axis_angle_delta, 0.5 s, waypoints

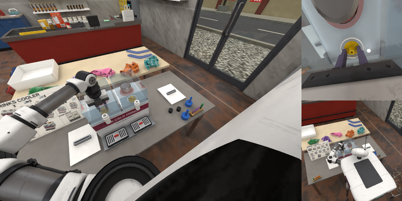R 720 23 240, 1 0 -100, 0 -100 0, 31. Base. Camera 238 -40 742, 58 -34 -74, -51 -86 0

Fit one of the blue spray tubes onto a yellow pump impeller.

position: 0.0 0.0 2.3; rotation: 0.97 0.20 0.10 0.1; gripper: 3.2
base: 0.0 0.0 0.0
